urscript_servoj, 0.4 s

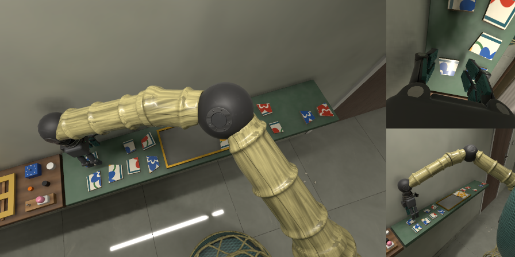R joints 122 -11 57 73 136 69 -18, 722 308 60, -1 -1 -100, -99 14 1, 65. Torso joints 504. Base. Camera 320 42 856, 39 -13 -91, -39 -92 -4
servoj([2.1370, -0.1916, 0.9892, 1.2748, 2.3727, 1.1981, -0.3060])
rq_move(107)
set_torso([0.504])
set_base([0.000, 0.000, 0.0000])

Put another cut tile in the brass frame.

servoj([2.0947, -0.2269, 1.0140, 1.2102, 2.3388, 1.2154, -0.2965])
set_base([0.000, 0.000, 0.0001])
